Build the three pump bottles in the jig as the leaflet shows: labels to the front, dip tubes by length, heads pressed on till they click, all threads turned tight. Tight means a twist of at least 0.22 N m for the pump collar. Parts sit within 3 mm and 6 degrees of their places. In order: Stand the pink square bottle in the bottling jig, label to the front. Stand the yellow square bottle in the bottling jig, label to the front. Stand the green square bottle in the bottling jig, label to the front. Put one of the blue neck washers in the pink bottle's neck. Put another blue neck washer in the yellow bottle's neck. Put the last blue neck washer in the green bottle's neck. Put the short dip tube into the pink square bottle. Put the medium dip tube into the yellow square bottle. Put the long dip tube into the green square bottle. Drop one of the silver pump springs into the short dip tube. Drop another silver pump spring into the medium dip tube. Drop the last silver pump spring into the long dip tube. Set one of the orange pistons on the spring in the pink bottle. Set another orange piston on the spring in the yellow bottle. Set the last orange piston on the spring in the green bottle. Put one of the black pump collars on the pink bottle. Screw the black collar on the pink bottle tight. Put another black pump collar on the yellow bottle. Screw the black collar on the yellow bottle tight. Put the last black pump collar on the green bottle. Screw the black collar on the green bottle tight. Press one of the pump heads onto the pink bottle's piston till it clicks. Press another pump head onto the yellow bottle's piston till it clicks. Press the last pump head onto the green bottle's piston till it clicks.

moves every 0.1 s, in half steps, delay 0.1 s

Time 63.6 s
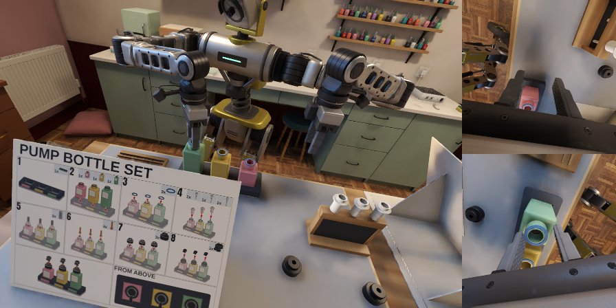C538 R483594379500600500462500593045e428547424 L567581367500600500487500401045e628548400

hold
hold
R496480505 L514498478500488500489
R485462514 L530498454500474500500
R461466535 L547498429500460500500
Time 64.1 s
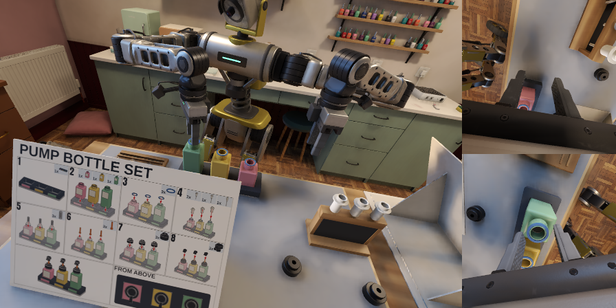C538 R482589380500600500462500593045e427545425 L570581363500600500496500400034e628548400

R436480558 L559496408500448500500
R420488573 L564496397498440499500
R416492578 L566498395498440499500
R414494579 L565504400498442499500e477486472
R414494579 L558510410498448499500e478484473
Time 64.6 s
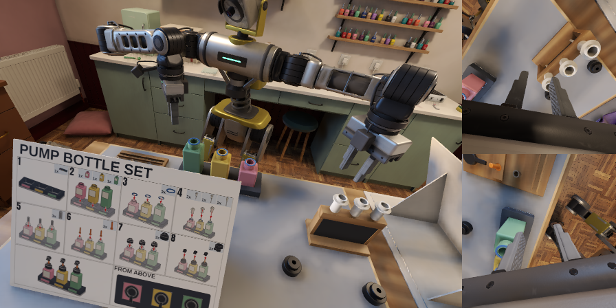C538 R461586399500600499462501593045e406545443 L587581336500600501548501412034e624547394

R414494579 L537524442498468499500
R414494579 L516536476498486499500
R414494579 L504524493
R414492579
R414492579 L500500500
